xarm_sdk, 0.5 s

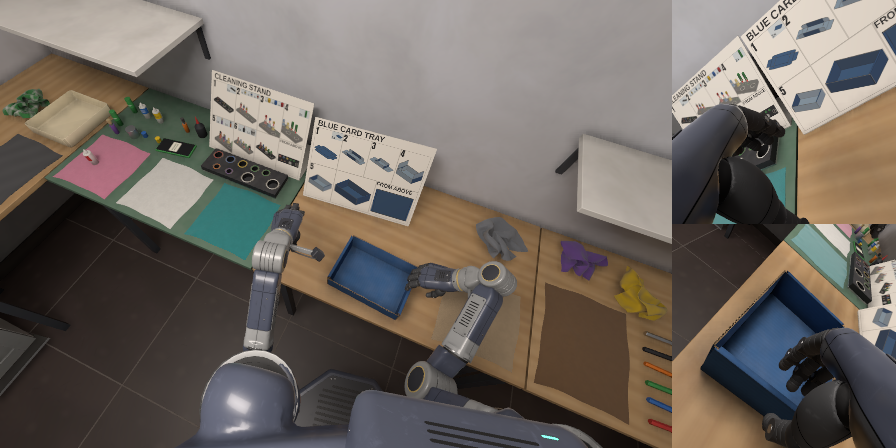R 447 -109 112, 1 4 -100, 17 98 4, 40, tips 15 26 124, 21 89 126, 4 72 126, -13 74 122, -27 76 109. L 518 291 191, 27 3 -96, -96 -6 -27, 96, tips 15 9 124, 21 -102 125, 4 -102 125, -13 -103 122, -28 -100 105. Base. Camera 96 121 1004, 50 7 -86, 21 -98 5
right.set_servo_cartesian([447.4, -109.3, 112.4, 177.5, -0.1, 170.1])
right.set_gripper_position(352)
right.move_thumb(15.2, 25.9, 123.8)
right.move_index(21.2, 89.2, 126.4)
right.move_middle(3.8, 71.9, 126.2)
right.move_ring(-12.8, 74.0, 121.5)
right.move_little(-27.2, 75.9, 109.4)
left.set_servo_cartesian([518.0, 291.3, 191.1, -164.2, 0.4, -86.1])
left.set_gripper_position(848)
left.move_thumb(15.0, 8.6, 124.1)
left.move_index(21.2, -102.1, 125.2)
left.move_middle(3.9, -102.1, 125.1)
left.move_ring(-12.8, -102.8, 122.0)
left.move_little(-27.6, -100.0, 104.6)
base.move(0.0, 0.0, 0.0)

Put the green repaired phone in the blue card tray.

right.set_servo_cartesian([450.9, -119.1, 144.4, 174.4, -0.1, 179.5])
right.set_gripper_position(281)
right.move_thumb(15.1, 25.5, 124.1)
right.move_index(21.1, 79.2, 125.6)
right.move_middle(3.8, 70.5, 124.6)
right.move_ring(-12.8, 71.2, 121.4)
right.move_little(-27.2, 74.1, 109.5)
left.set_servo_cartesian([518.5, 291.1, 189.8, -164.3, 0.4, -86.1])
left.set_gripper_position(845)
left.move_thumb(14.9, 8.5, 124.2)
left.move_index(21.1, -102.0, 125.2)
left.move_middle(3.9, -102.3, 125.0)
left.move_ring(-12.7, -103.1, 121.9)
left.move_little(-27.9, -102.0, 104.2)
base.move(0.0, -0.1, 0.0)
